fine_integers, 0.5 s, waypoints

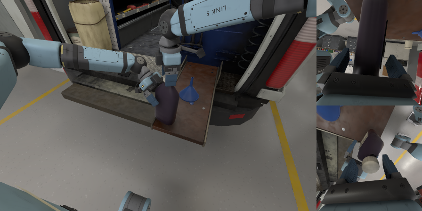R 566 162 239, 0 0 -100, -87 -50 0, 64. L 574 187 129, -23 -75 -62, 96 -29 0, 94. Camera 143 31 517, 67 27 -69, 38 -93 0
56591,16155,23934,27180,-15680,-47,6400,57419,18744,12869,19559,14499,-9506,9400

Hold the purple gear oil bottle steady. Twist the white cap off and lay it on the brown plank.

56600,16111,23952,27221,-15705,2,696,57371,18739,12884,19533,14519,-9496,2449
